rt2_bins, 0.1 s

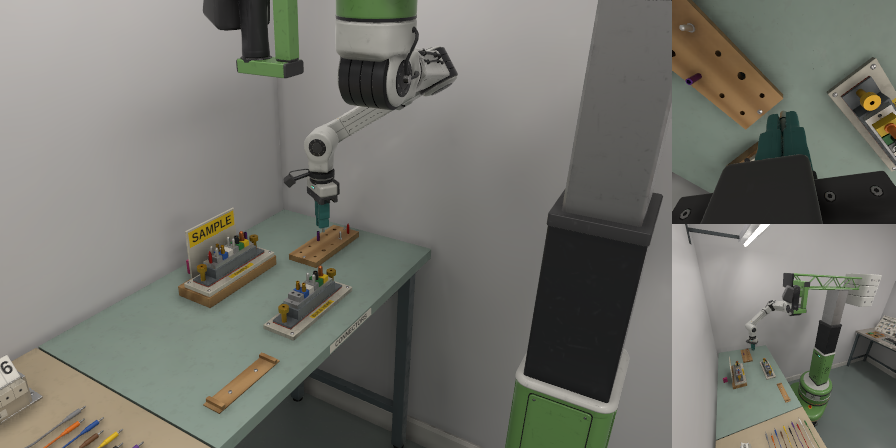R 622 -261 942, 0 0 -100, -84 54 -1, 6. Base. Camera -170 939 1614, 48 -77 -43, -85 -53 -1

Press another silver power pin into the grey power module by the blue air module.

0 122 145 131 128 129 136 255 128 128 128
